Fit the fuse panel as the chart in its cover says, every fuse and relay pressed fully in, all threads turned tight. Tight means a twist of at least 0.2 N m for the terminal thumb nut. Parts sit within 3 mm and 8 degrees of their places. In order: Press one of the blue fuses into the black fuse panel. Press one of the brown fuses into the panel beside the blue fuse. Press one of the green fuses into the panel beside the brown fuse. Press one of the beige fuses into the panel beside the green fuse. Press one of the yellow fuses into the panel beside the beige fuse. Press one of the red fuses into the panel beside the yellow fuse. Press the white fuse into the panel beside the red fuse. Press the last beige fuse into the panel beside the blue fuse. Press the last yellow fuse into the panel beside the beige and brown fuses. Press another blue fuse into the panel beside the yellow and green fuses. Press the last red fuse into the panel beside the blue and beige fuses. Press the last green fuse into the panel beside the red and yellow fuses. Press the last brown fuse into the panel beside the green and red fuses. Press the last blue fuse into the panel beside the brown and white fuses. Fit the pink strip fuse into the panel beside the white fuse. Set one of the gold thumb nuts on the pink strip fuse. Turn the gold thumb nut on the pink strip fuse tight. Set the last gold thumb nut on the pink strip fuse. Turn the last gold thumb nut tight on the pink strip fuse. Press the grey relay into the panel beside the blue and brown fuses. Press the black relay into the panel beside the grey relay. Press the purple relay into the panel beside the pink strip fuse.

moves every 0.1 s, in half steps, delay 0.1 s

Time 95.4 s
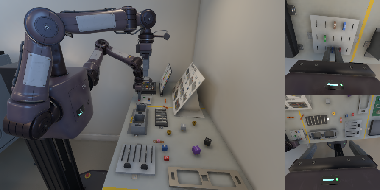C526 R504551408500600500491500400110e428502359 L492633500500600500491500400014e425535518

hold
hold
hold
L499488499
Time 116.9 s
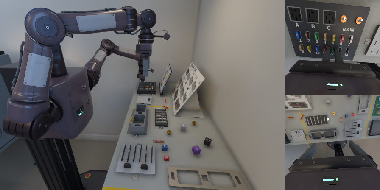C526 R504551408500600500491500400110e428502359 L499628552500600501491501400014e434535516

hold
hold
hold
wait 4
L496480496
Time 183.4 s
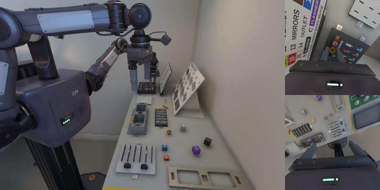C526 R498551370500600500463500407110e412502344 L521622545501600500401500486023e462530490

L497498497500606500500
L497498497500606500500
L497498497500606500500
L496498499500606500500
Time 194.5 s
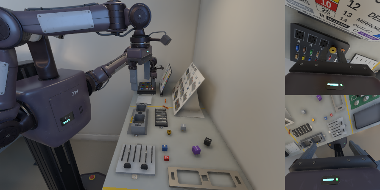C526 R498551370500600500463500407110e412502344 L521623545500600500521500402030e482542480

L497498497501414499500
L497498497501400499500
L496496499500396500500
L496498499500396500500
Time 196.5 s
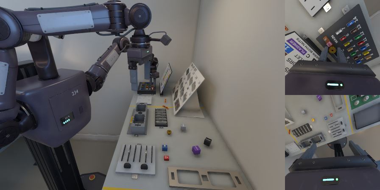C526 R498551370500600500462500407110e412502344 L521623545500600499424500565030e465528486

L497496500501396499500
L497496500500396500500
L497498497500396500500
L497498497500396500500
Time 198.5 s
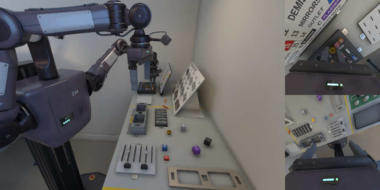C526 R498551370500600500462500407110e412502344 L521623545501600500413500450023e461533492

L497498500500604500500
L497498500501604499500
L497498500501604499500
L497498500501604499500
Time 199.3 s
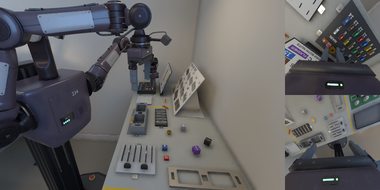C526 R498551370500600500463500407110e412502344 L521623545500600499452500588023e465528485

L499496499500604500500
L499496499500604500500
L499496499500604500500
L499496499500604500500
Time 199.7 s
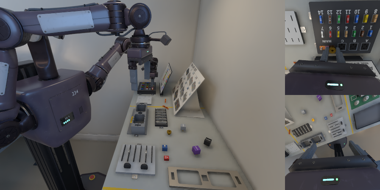C526 R498551370500600500463500407110e412502344 L521623545499600500529500596023e469528482

L499496499500604500500
L499496499500604500500
L497496497500604500500
L497496497500604500500
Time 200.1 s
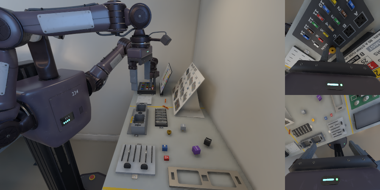C526 R498551370500600500463500407110e412502344 L521623545500600500588500547023e473530480

L497496497500604500500
L497496497500604500500
L497496497500604500500
L497496497500604500500
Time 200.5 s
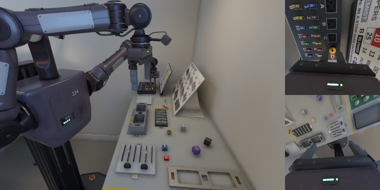C526 R498551370500600500462500407110e412502344 L521623545500600501595500470023e477533479

L497496497500604500500
L496496499500602500500
L496496499500594500500
L496496499500578500500
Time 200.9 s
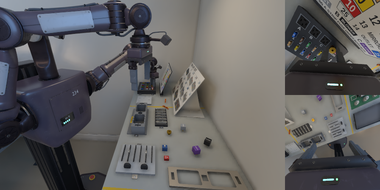C526 R498551370500600500462500407110e411502344 L521623545500600500547500412023e481539479

L496496499500546500500
hold
hold
hold
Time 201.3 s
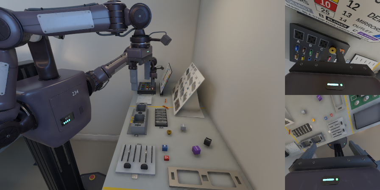C526 R498551370500600500462500407110e411502344 L521623545500600500520500402023e482542479

hold
hold
L496494499
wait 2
L494496500
L494498500500500500510
L494498500500500500507
hold
L496498499
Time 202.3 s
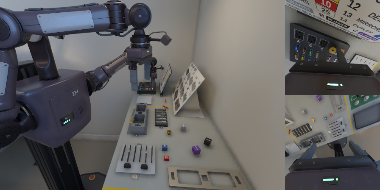C526 R498551370500600500462500407110e411502344 L521623545500600500520500402033e482542479

L497498497500494500500
L497498497500466500500
L497498497500436500500
L497498497500412500500
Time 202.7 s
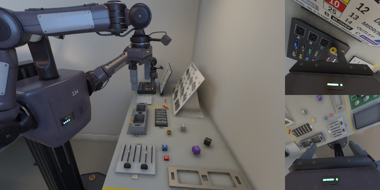C526 R498551370500600500463500407110e412502344 L521623545500600500537500407030e481541480

L497498497500400500500
L497498497500396500500
L496498499500394500500
L496498499500394500500
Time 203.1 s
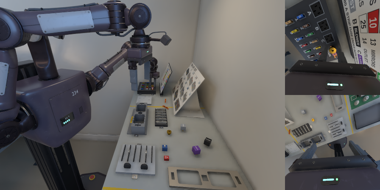C526 R498551370500600500462500407110e412502344 L521623545500600500591500458030e478536479

L497496497500394500500
L499496499501394499500
L497498497503396500500
L496498499500396500500
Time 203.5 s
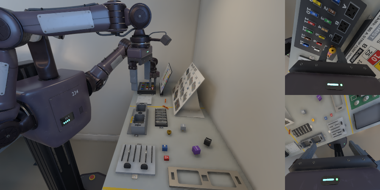C526 R498551370500600500462500407110e412502344 L521623545500600500593500537030e474531480

L497496500500396500500
L497498500500406500500
L497498497500422500470
L497498497500454500500
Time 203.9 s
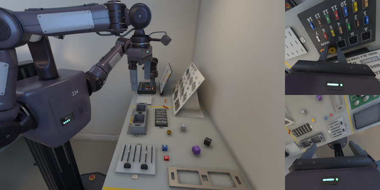C526 R498551370500600500462500407110e412502344 L521623545499600499544501590030e470529481

hold
L497496500501498499500
hold
hold
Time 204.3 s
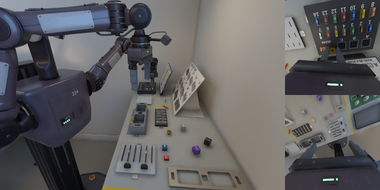C526 R498551370500600500463500407110e412502344 L521623545500600500531501595023e469528482

L497496500500506500500
L497496500500528500500
L497496500500554500500
L499496499500572500500
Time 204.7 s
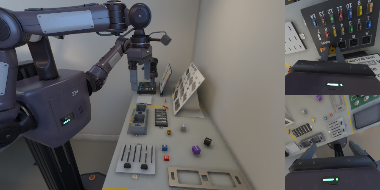C526 R498551370500600500462500407110e412502344 L521623545500600500545501589023e470528482

L499496499500582500500
L496496499501586499500
L496496499501588499500
L496496499500588500500
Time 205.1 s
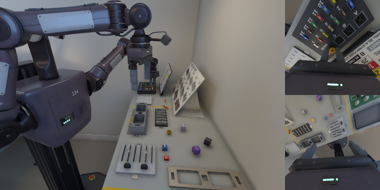C526 R498551370500600500463500407110e412502344 L521623545500600500588500547023e473530480

L496496499501588501500
L496496499500580500500
L497496497500568500500
L496498499500542500500
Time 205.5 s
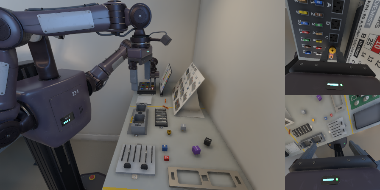C526 R498551370500600500462500407110e411502344 L521623545500600500599500488024e476533479

hold
hold
L496498499500514500500
L496498499500528500500
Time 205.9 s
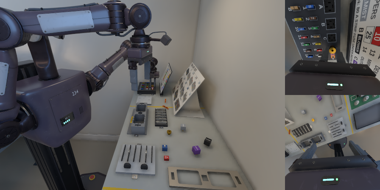C526 R498551370500600500462500407110e411502344 L521623545500600500597500475023e477534479

L496498499500534500500
L494498497500532500500
L494498497500522500500
hold
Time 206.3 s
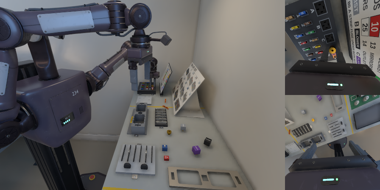C526 R498551370500600500462500407110e412502344 L521623545501600500589500455024e478535479

hold
L496496499
L497496500500500500510
L497496500500500500507
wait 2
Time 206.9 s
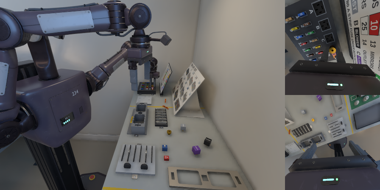C526 R498551370500600500462500407110e411502344 L521623545500600500589500454023e478535479

hold
hold
hold
hold
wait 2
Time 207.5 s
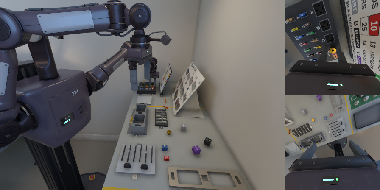C526 R498551370500600500463500407110e412502344 L521623545500600500589500454030e478535479

L497500497
hold
hold
hold
L497478497
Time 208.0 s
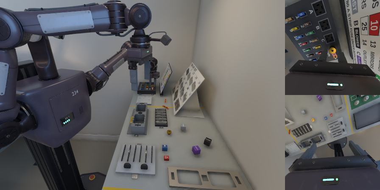C526 R498551370500600500463500407110e412502344 L521624545500600500589500454030e478535479

L497460494501496499500
L500452475501478499500
L500454458500462500500
L500470469500470500500e492470480
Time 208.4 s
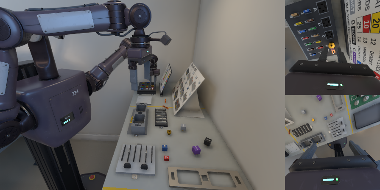C526 R498551370500600500462500407110e412502344 L522616542501600501593500464030e477531476

L500488489e483480500
Le479484510
L496500501e479486510
Le479488510
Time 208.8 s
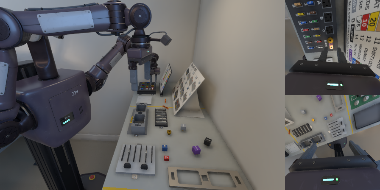C526 R498551370500600500462500407110e412502344 L522614539501600501596500473030e473524474

Le479490510
Le482494513
Le483496514
Le484500515
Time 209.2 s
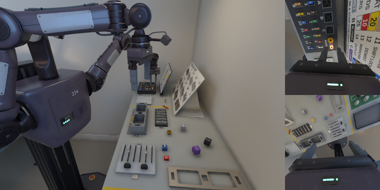C526 R498551369500600500462500407110e412502344 L522613539501600501596500473030e468521475

Le486502517
Le487504518
Le489506520
Le490510521
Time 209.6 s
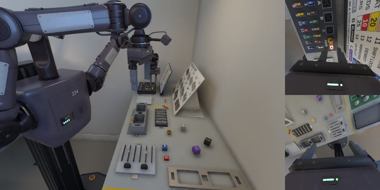C526 R498551370500600500463500407110e412502344 L522614539501600501596499473030e464520479

Le493514521
L499498479501482501500
L503498446500448500500
L505496422500426500500e480490506
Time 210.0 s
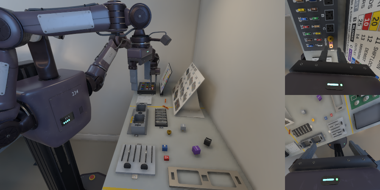C526 R498551370500600500463500407110e412502344 L522614536500600501599500483030e461521482

L503496415500420500500
L503498418500418500500
L505500419500418500500
L503500418499420501500
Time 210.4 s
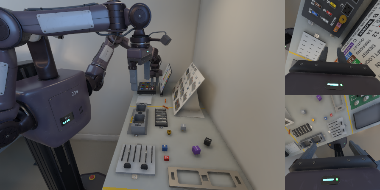C526 R498551369500600500462500407110e412502344 L524613518500600501590499543030e455518483

L503498418499420501500
L505498417500418500503
L505498417500418500500
L505498417500418500500
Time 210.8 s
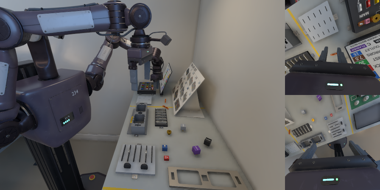C526 R498551370500600500462500407110e412502344 L525614500499600501549500587030e452519486

L505500417499418499500
L505500417499418499500
L503498418500418500500
L503498418500418500500
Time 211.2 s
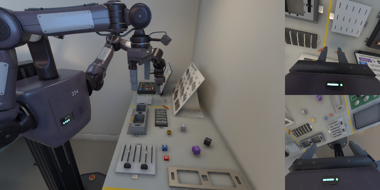C526 R498551370500600500462500407110e412502344 L527614482499600500489500599033e453523489

L506498418500418500500e530510493
L506500418500418500500e530498482
L505500417499418499500e531500480
L505498417499418499500
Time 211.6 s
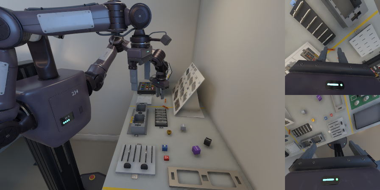C526 R498551370500600500463500407110e412502344 L529614464499600500434499575033e459525488

L505498419500418500500
L503500418500420500500
L505498417499418499500
L505498417499418499503
